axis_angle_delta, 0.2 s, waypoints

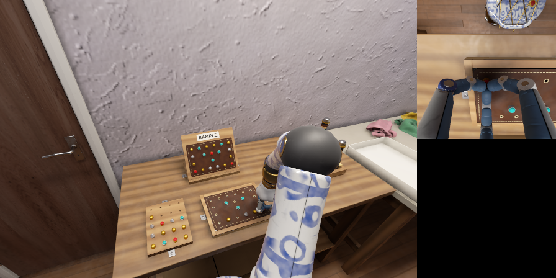R 407 -251 36, -1 0 -100, 51 86 0, 4, tips 0 -9 133, 9 5 132, -9 5 133. Base. Camera 24 123 729, 78 -26 -57, -32 -95 0

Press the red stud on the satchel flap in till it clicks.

position: 0.0 0.0 -0.4; gripper: 0.0; thumb: 0.0 0.5 0.0; index: -0.4 -0.2 0.0; middle: 0.4 -0.3 0.0
base: 0.0 0.0 0.0
